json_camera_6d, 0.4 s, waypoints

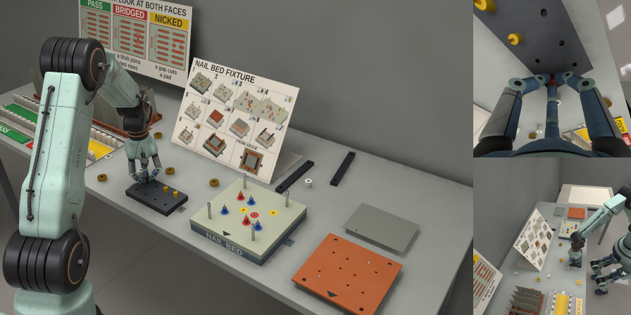R -271 61 1384, 4 82 57, -97 -9 20, 8, tips 0 -12 147, 11 6 147, -10 6 147. Base. Camera 853, -4 -83 -56
{"arm": {"position": [-0.271, 0.061, 1.384], "rotation": [-0.221, 0.559, -0.799, -0.975, -0.094, 0.203], "gripper": 0.008, "thumb": [0.000, -0.012, 0.147], "index": [0.011, 0.006, 0.147], "middle": [-0.010, 0.006, 0.147]}, "base": [0.000, 0.000, 0.000]}

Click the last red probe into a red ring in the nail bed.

{"arm": {"position": [-0.267, 0.044, 1.369], "rotation": [-0.225, 0.558, -0.799, -0.974, -0.097, 0.206], "gripper": 0.000, "thumb": [0.000, -0.001, 0.141], "index": [-0.003, -0.002, 0.138], "middle": [0.005, -0.003, 0.138]}, "base": [0.000, 0.000, 0.000]}
